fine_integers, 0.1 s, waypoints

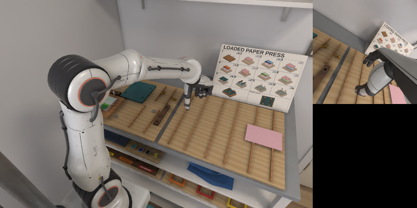R 625 -137 120, 1 1 -100, 98 -19 1, 93, tips 21 10 177, 34 124 178, 9 124 178, -14 57 94, -31 56 85. Base. Camera -103 -316 742, 66 36 -66, 44 -90 -5
62510,-13695,11957,24208,19987,206,9279,2124,951,17672,3356,12366,17811,902,12354,17800,-1433,5719,9403,-3057,5561,8457,0,0,0

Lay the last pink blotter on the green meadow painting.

61994,-28741,9725,23351,20824,139,9321,2131,915,17671,3354,12386,17811,899,12373,17803,-1446,5722,9334,-2985,5563,8412,3,-12,-7
